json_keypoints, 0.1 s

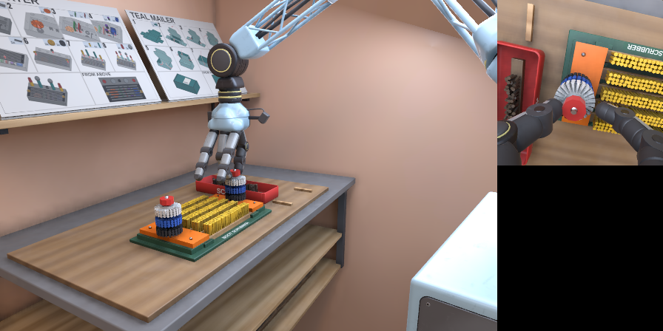R 753 -114 130, 0 -1 -100, -32 95 -1, 38, tips 0 -32 176, 30 125 157, 0 29 178, -30 124 157. Camera 67 575 376, 66 -72 -24, -74 -67 -2
{"arm": {"points": [753.1, -112.1, 250.4, 761.9, -141.1, 130.7, 743.5, -86.0, 130.1], "thumb": [0.0, -32.4, 175.9], "index": [30.3, 124.6, 156.9], "middle": [0.0, 29.0, 177.8], "ring": [-30.3, 124.1, 157.3]}}

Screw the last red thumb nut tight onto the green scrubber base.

{"arm": {"points": [733.3, -105.1, 250.3, 741.9, -133.7, 130.6, 723.8, -79.1, 130.1], "thumb": [0.0, -31.4, 175.2], "index": [30.3, 124.0, 157.3], "middle": [0.0, 29.1, 177.7], "ring": [-30.3, 124.4, 157.1]}}
